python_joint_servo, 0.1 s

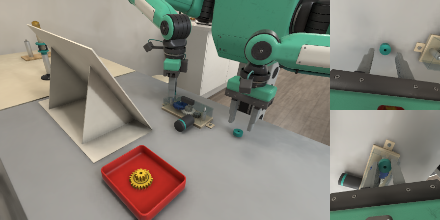R joints 105 20 -112 106 -80 71 -44, 517 -26 65, 0 0 -100, -81 -59 0, 25. L joints 81 53 -87 121 -96 89 72, 484 221 49, 0 -1 -100, 7 -100 1, 45. Torso joints 562. Base. Camera 960 406 354, -59 -62 -51, -74 68 3
right.servo_j([1.836, 0.352, -1.951, 1.849, -1.401, 1.231, -0.775])
right.gripper.move(0.025)
left.servo_j([1.420, 0.924, -1.515, 2.116, -1.684, 1.558, 1.259])
left.gripper.move(0.045)
torso.move(0.562)
base.move(0.000, 0.000, 0.000)

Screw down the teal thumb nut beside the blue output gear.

right.servo_j([1.862, 0.342, -1.985, 1.849, -1.380, 1.202, -0.302])
right.gripper.move(0.000)
left.servo_j([1.419, 0.923, -1.516, 2.115, -1.686, 1.556, 1.259])
torso.move(0.563)
